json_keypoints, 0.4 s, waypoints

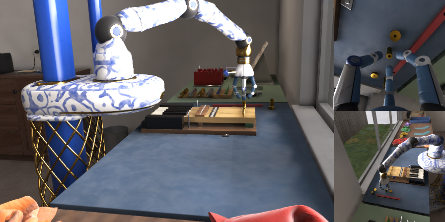R 514 420 829, 1 0 -100, 1 100 0, 34, tips 0 -25 147, 21 12 146, -22 13 147. Base. Camera 534 -1157 1137, -23 95 -23, 97 23 -5
{"arm": {"points": [513.3, 420.3, 949.1, 513.8, 392.9, 829.2, 514.4, 446.9, 829.0], "thumb": [0.0, -25.0, 146.8], "index": [21.5, 12.4, 146.5], "middle": [-21.7, 12.7, 146.6]}, "base": [0.0, 0.0, 0.000]}

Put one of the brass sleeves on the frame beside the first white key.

{"arm": {"points": [512.9, 420.6, 926.2, 513.6, 403.2, 806.3, 514.0, 436.3, 806.1], "thumb": [0.0, -11.6, 146.8], "index": [11.4, 6.3, 146.5], "middle": [-11.6, 6.6, 146.6]}, "base": [0.1, 0.1, 0.000]}
